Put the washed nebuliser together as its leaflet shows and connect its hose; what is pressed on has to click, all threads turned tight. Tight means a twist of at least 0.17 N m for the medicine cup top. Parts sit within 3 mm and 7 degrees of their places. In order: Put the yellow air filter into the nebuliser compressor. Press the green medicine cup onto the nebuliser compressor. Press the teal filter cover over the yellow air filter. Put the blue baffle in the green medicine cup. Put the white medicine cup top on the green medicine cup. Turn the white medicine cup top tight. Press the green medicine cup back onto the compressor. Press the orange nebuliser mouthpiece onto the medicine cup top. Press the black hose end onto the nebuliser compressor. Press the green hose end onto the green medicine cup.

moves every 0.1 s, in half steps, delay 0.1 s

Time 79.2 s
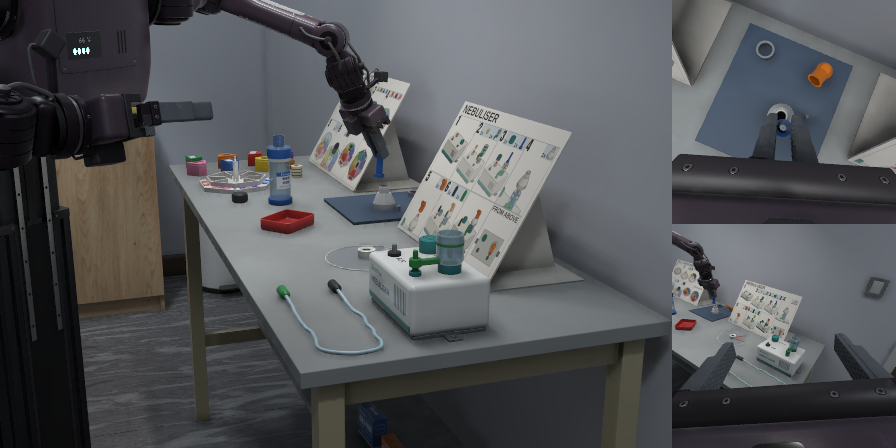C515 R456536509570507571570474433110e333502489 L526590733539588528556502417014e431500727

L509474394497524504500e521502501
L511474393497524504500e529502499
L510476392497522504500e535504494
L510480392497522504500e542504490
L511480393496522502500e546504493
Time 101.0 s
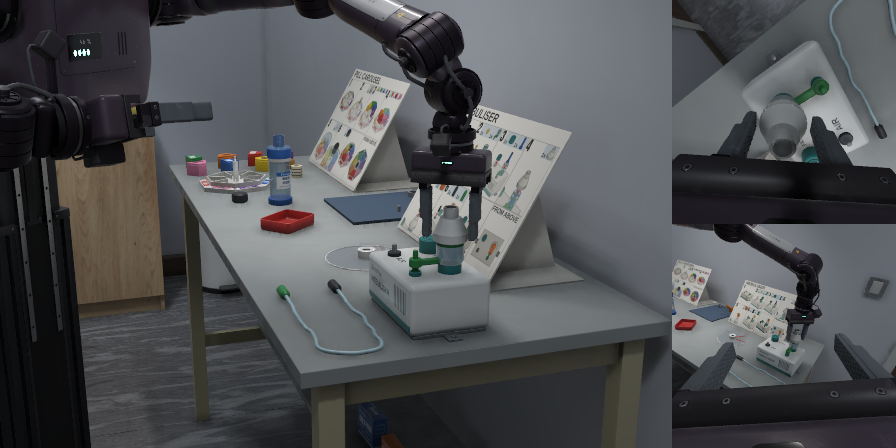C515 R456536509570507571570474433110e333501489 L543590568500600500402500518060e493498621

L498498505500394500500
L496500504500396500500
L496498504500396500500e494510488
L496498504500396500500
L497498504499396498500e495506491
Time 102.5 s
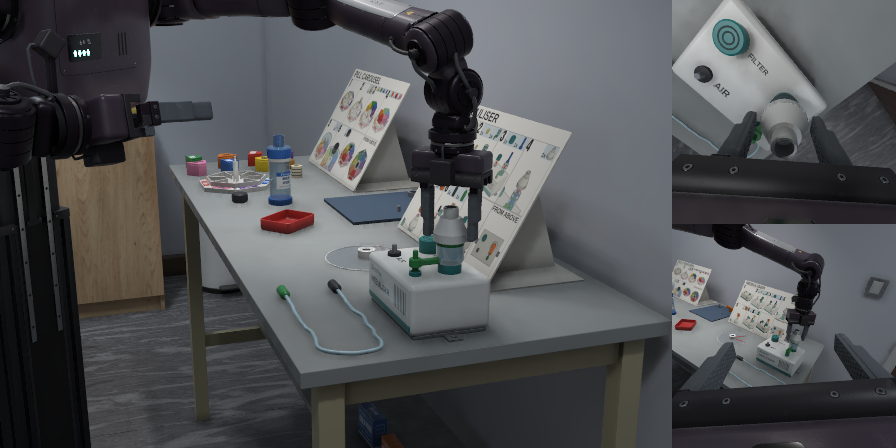C515 R456535509570507571570474433110e333501489 L543590568500600500595500470060e492502619

L496500504500440500500
hold
L496498504500498500500
hold
hold
L496498506500546500497e498490492
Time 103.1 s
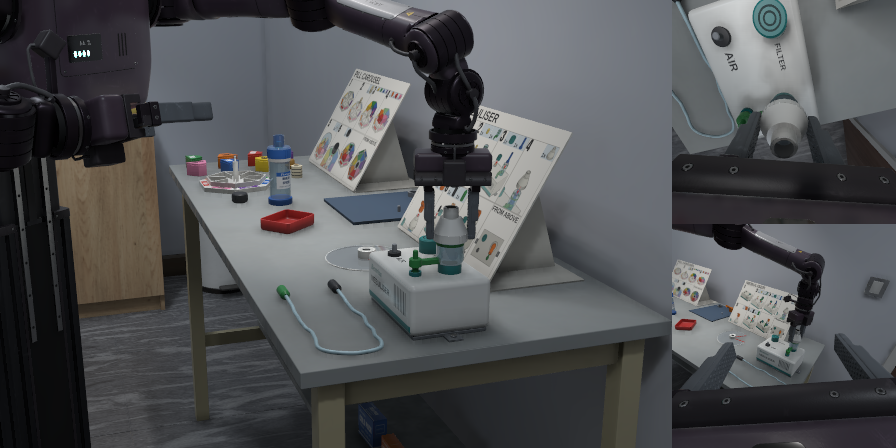C515 R456536509570507571570474433110e333501489 L543590568500600501600500496050e492503619

L496498506500594500497
L496498504500610500497
L496498504500610500497
L496498504500610500497
L496498504500610500497e499498494
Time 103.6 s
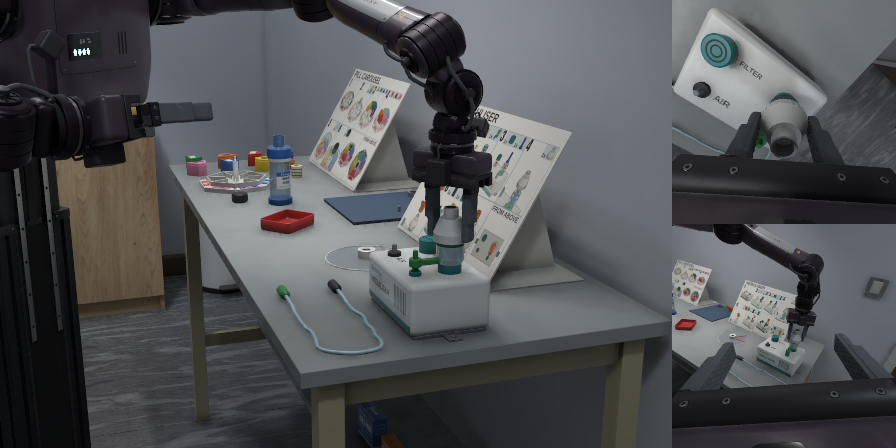C515 R456536509570507571570474433110e333501489 L543590568500600501561500421050e492497620

L496498506500610500497e497508495
L496498506500610500497e495508494
L496498504500612500497
L496498504500612500497e496506493
L496498504500610500497e495514494
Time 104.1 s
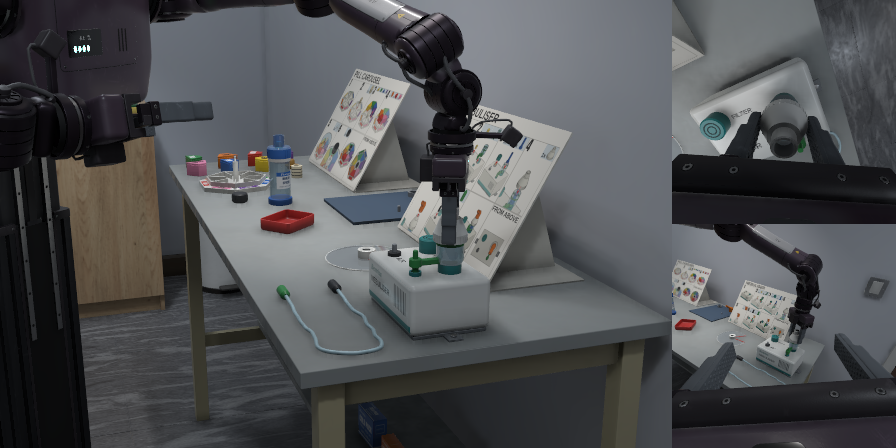C515 R456536509570507571570474433110e333501489 L543591568501600500461500408050e493496621

L496498504500610500500
L496498504500612500500e494504492
L496498504500610500500e493514490
L496498504500610500500e495510491
L496498504500612500500e497504490
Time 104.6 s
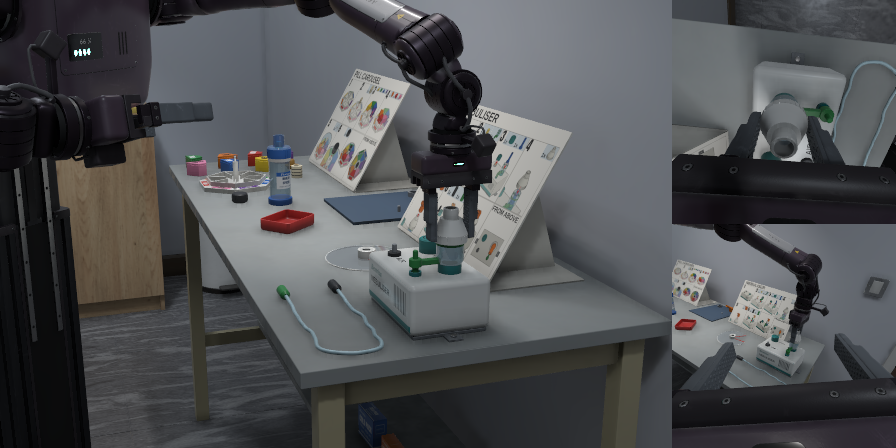C515 R456535509570507571570474433110e333501489 L543591568500600500401500488050e493496621

L496498504500612500500
L496498504500606500500e495494489
L496498504500588500500
L496498504502564499500
L496498504500536500500
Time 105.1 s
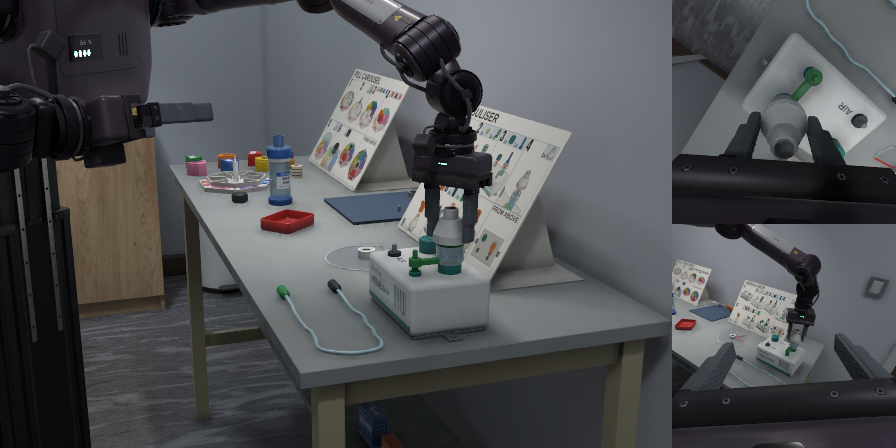C515 R456536509570507571570474433110e333501489 L543591568500600500431500572051e492493621

hold
hold
hold
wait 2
L497502504
hold
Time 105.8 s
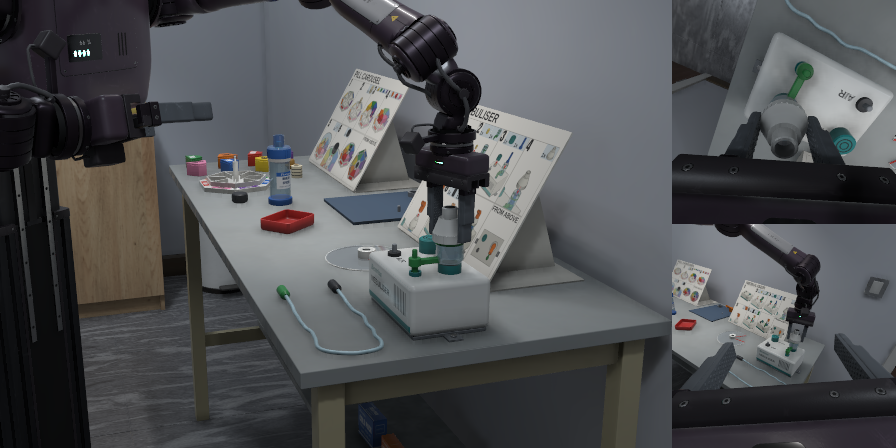C515 R456536509570507571570474433110e333501489 L543590568500600500439500579050e492493621

hold
L497498504
hold
hold
hold
L497498504500500500515
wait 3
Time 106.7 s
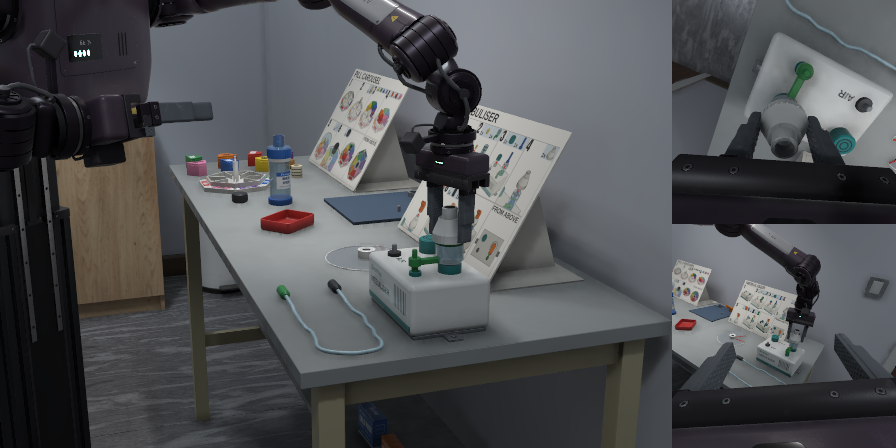C515 R456536509570507571570474433110e333501489 L543590568500600500439500579052e492493620

hold
hold
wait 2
L498502505500476500500
L498502505500452500500
L498500505500442500500
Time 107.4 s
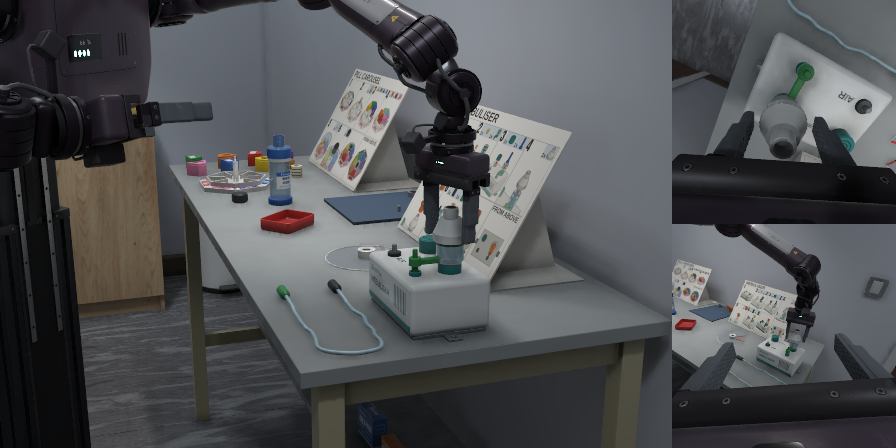C515 R456536509570507571570474433110e333501489 L543591568500600500429500571065e492495620

L497500504499446498483
L497500504499468498500
L498498505500490500500
hold
hold
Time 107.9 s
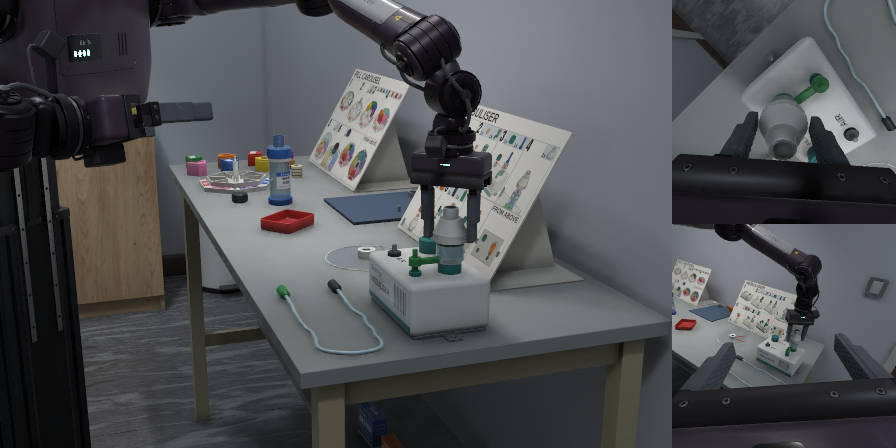C515 R456536509570507571570474433110e333501489 L543591568500600500411500546050e493496621

hold
L497500504500500500497
hold
hold
L497500504498524501496
L497498504498548501500
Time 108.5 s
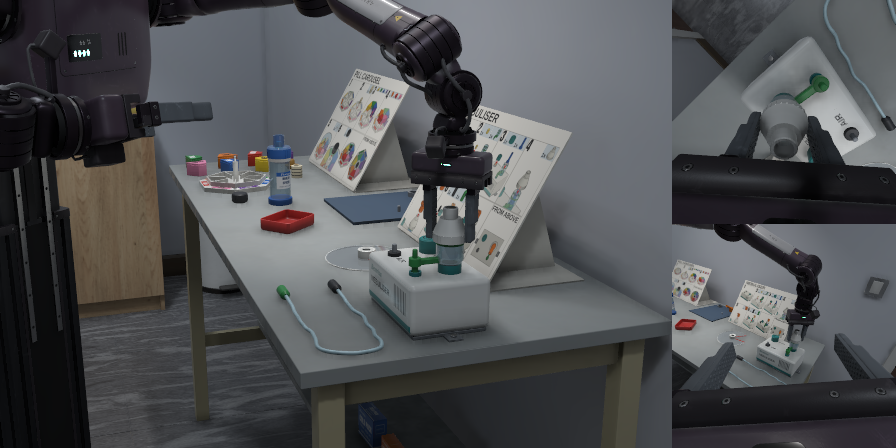C515 R456536509570507571570474433110e333501489 L543591568500600500412500548050e492496620

L496498506500558500500
L496498504500556500500
L496498504500534500506
hold
hold
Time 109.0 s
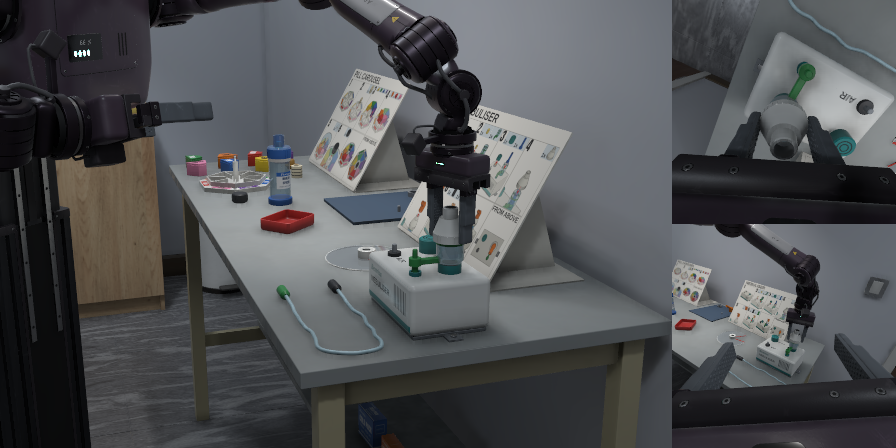C515 R456536509570507571570474433110e333501489 L543591568500600499438501579050e492493621

hold
L498500505500502500506
hold
hold
L497500504500500500515
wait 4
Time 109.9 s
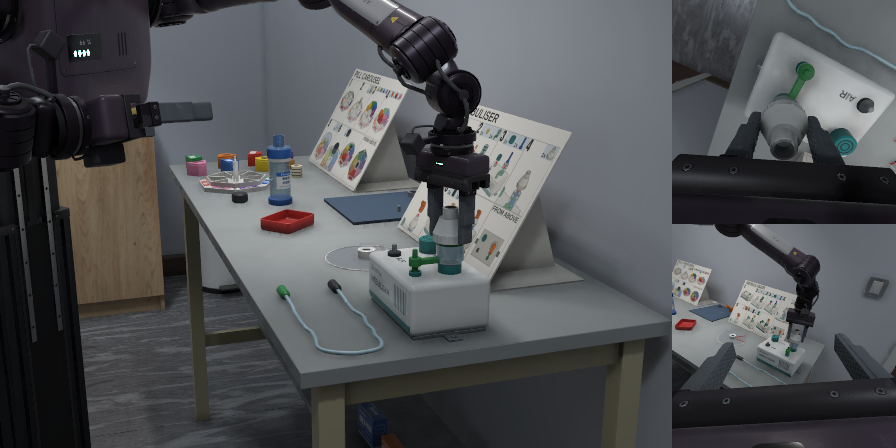C515 R456536509570507571570474433110e333501489 L543591568500600499438501579059e492493621

L498498505
hold
L497498504500500500500
L497498504
hold
hold
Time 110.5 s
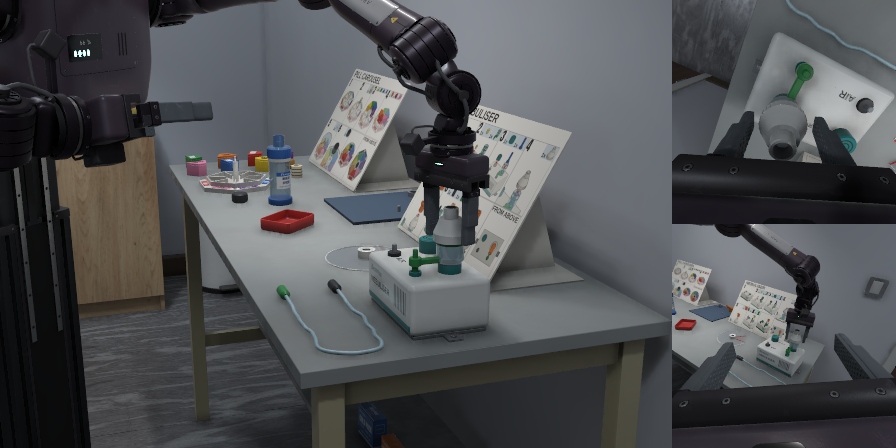C515 R456536509570507571570474433110e333501489 L543591568500600500439500579065e492493621

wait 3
L499496503
hold
hold
L498500505
L498500505500494500500
L497500504500458500500
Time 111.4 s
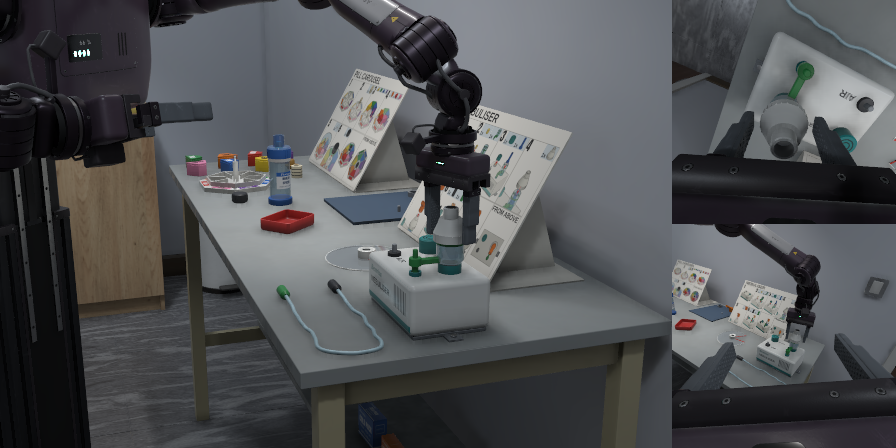C515 R456536509570507571570474433110e333501489 L543591568500600500437500578065e492493620

L497498504500422500500
L497498504500406500500
L497500504500402500500
L497500504499402498500
L496498504499410498482
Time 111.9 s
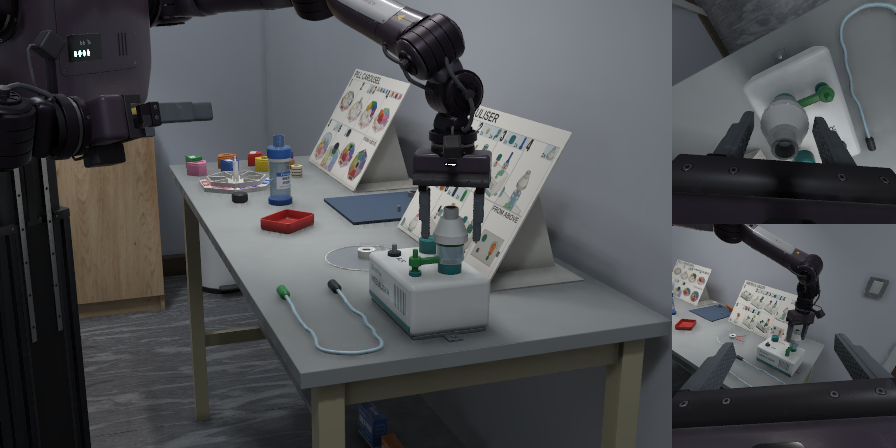C515 R456536509570507571570474433110e333501489 L543591568501600500400501504065e492499620

L496498506498444501500
hold
L497498504500498500500
hold
hold
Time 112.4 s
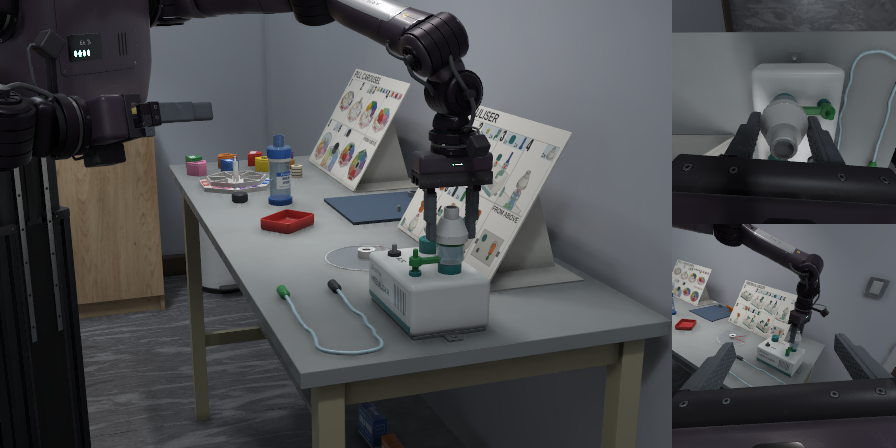C515 R456536509570507571570474433110e333501489 L543591568500600500402500479050e493500620

L497498504500500500496
hold
hold
L496498504499538498500
L496498504499570498500
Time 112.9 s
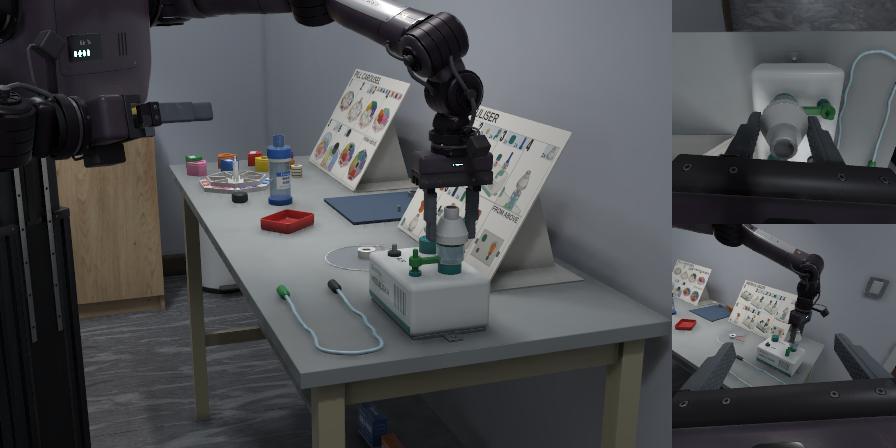C515 R456536509570507571570474433110e333501489 L543591568501600500401501490051e493499620

L496498506500552500500
hold
hold
hold
L498500505500502500515
hold
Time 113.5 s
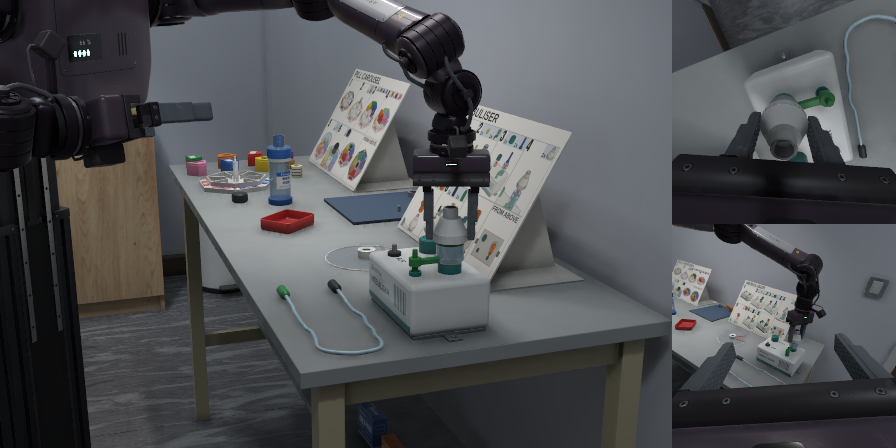C515 R456536509570507571570474433110e333501489 L543591568501600500401501512050e493498621

hold
hold
hold
hold
hold
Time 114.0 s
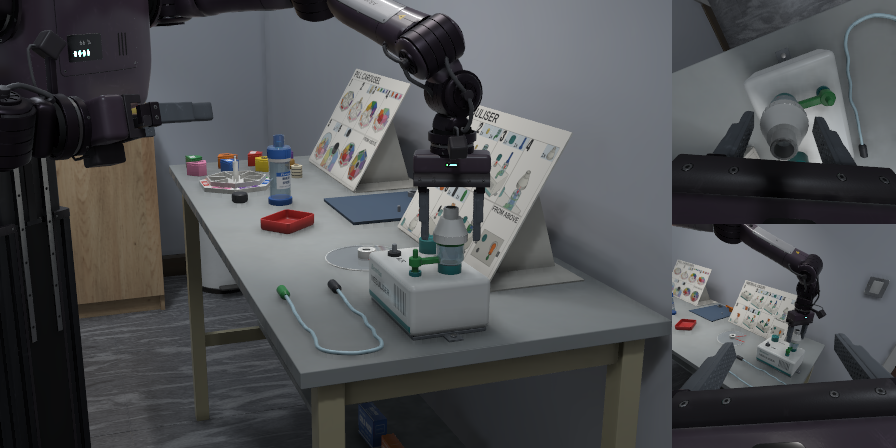C515 R456536509570507571570474433110e333501489 L543591568501600500401501512065e493498621

hold
L497476504
L497452504
L496440504
L495444507501496497500
L496460506501482479500
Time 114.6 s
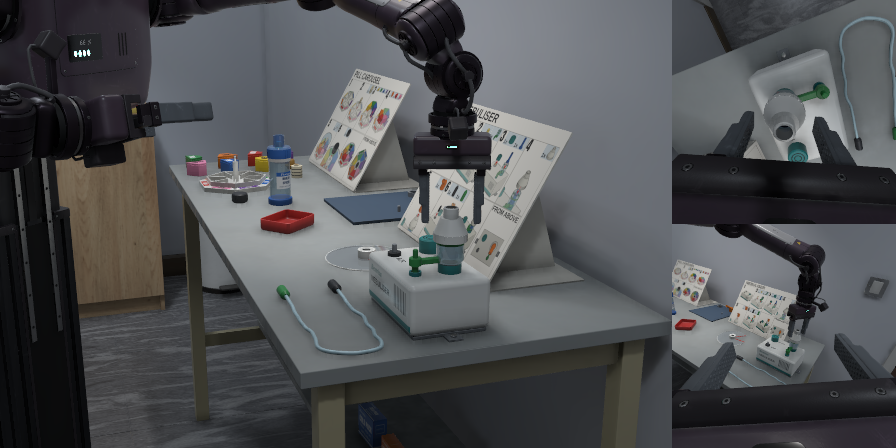C515 R456536509570507571570474433110e333501489 L543581568501600500401501512065e493491623

L497478504499468462500
L495488503498460452500
L490498503491450442500
L487508500484444437500
L487514500475442434500
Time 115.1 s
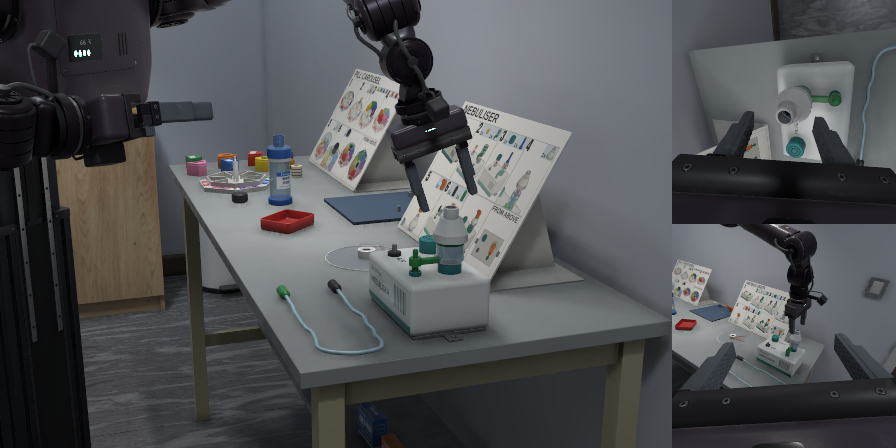C515 R456536509570507571570474433110e333501489 L542577569542591504412541476065e496488632

L484518499467444436500
L485520501458448439500
L485522501451452444500
L483524502448456450500e470556432
L481526503446460456500e450532411
